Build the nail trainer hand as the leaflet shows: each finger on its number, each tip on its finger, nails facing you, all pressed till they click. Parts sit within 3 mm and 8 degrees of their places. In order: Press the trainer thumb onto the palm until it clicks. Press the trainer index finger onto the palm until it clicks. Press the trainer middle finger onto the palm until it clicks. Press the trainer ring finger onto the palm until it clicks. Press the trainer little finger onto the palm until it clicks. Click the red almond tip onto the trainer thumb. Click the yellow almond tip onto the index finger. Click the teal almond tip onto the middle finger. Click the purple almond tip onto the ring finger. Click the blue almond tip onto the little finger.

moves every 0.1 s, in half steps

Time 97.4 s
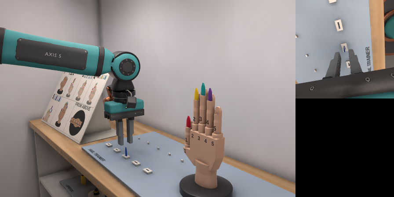C511 R480574461500600500415500447020

R498514500
R498526500
R498532500
R500524500
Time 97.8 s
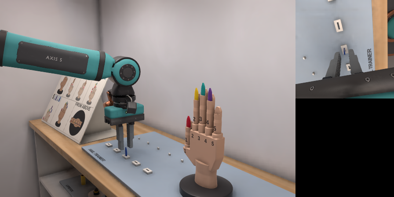C511 R480578461500600500415500447020

hold
hold
R498500498
R498498498500500500480
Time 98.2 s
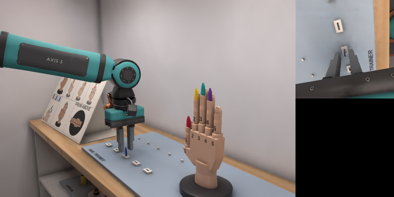C511 R481580461500600500416500447020

hold
R498498500
hold
hold
hold
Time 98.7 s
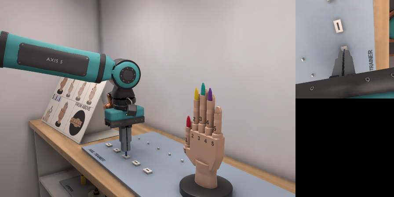C511 R480580461500600500415500447002

R500476498
R501450494
R512420479
R525402461
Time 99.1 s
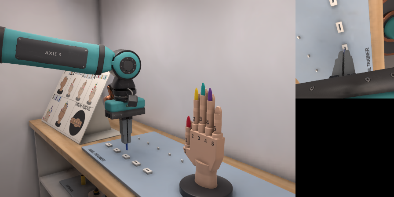C511 R482571459500600500416500446002

R540398442
R549398428
R554404421
R557406416
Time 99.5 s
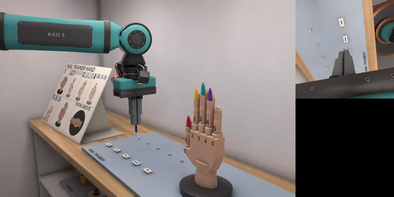C511 R491554447500600501416500446002

R559410414
R561414411
R562416409
R562418409
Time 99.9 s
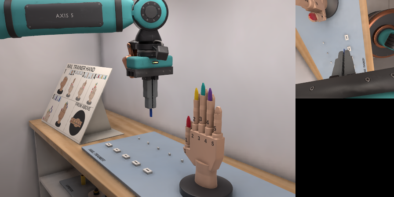C511 R501539432500600501416500446002

R564418407
R566422406
R568422406
R568426406
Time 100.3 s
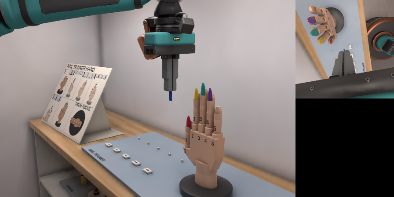C511 R513525416500600501416500446002

R568428408
R567434410
R561444421
R551460437
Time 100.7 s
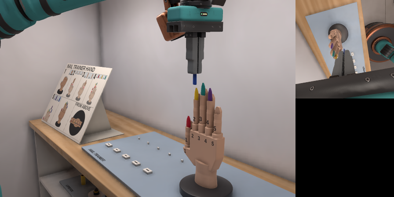C511 R524515401500600501416500446002

R542486462
R534514485
R534542506
R534560518
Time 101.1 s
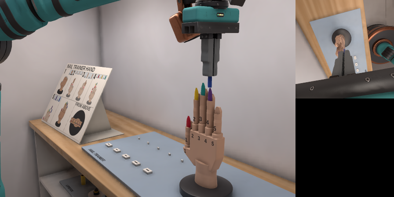C511 R531518399499600500415500447002

R528558519
R519544517
R510522508
hold
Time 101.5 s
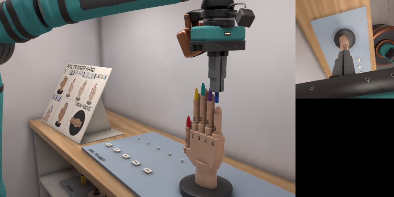C511 R535525401500600500415500447002

hold
hold
R498510502
R498520502
R498526502
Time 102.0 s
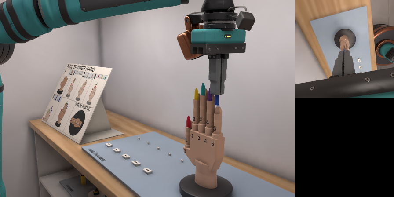C511 R535527401500600500415500447002

R500520502
R498516502
R500512502
R498510500
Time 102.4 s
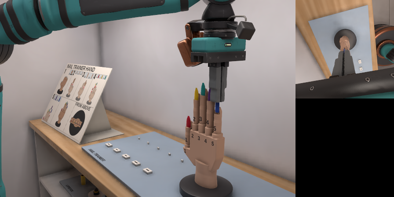C511 R535530401500600500415500447002

R498510500
hold
hold
hold
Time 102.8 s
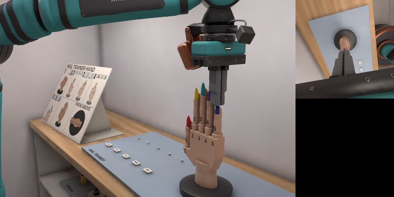C511 R535532401500600500415500447002

hold
R498508500
R498516500
R498518500
hold
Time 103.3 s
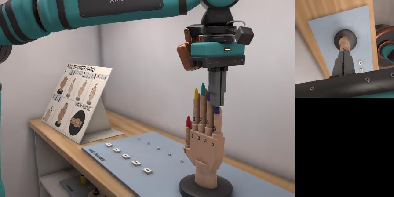C511 R535533401500600500415500447002

R500510500
R500502500
R498498500
R496496501
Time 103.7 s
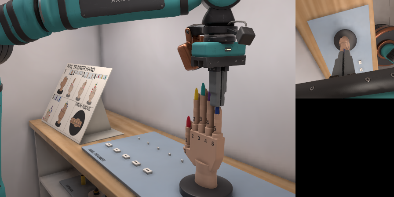C511 R535533401499600500416499447002

R496494501
hold
hold
R496494501500500500518
hold
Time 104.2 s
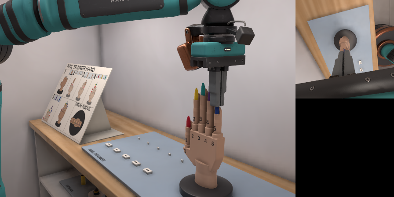C511 R535533401500600500415500447002

hold
hold
hold
hold
R498478500
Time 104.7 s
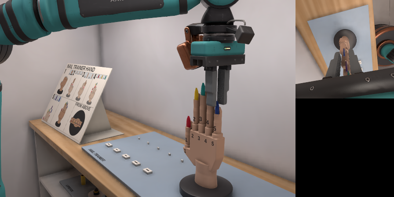C511 R535532401500600500415500447020

R498458500
R492436500
R483426495500500498540
R457424488500500500540
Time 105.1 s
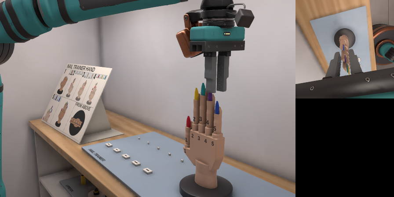C511 R534523401500600500416500447025

R431428480500500500540
R410436474500500500540
R401448472500500500540
R407462473500500500524
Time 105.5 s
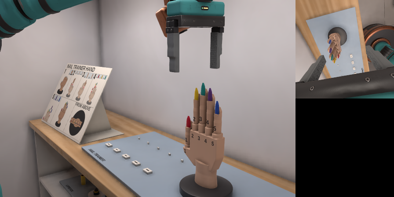C511 R521512397500600500416500446105

R418474475
R438482483
R455488488
R477494494
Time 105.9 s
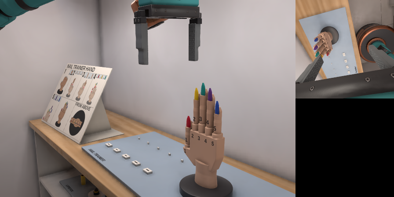C511 R510509393500600501416501446110

hold
hold
R496498501
hold
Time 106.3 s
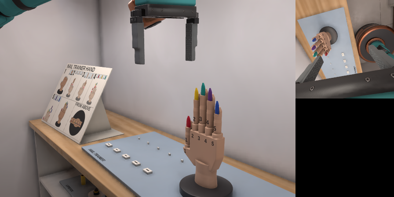C511 R508509393500600500416500446110

hold
hold
hold
hold
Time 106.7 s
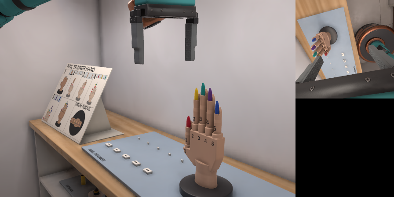C511 R508509393500600500416500446110

done
